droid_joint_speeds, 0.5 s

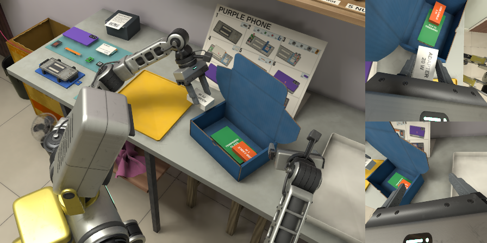R joints 95 42 -63 75 -80 66 -15, 614 -159 167, 54 62 -56, 75 -66 0, 110. L joints 97 42 -60 75 -75 98 -32, 525 190 132, 16 -50 -85, -95 -30 0, 50. Torso joints 177. Base. Camera 25 -558 973, 34 59 -73, 87 -49 1

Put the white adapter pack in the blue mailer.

[0.00, 0.00, 0.00, 0.00, 0.00, 0.00, 0.00, 0.00, 0.11, -0.67, -0.09, -0.58, -0.08, -0.05, -0.20, 0.56, 0.000, 0.000, 0.000, 0.000]
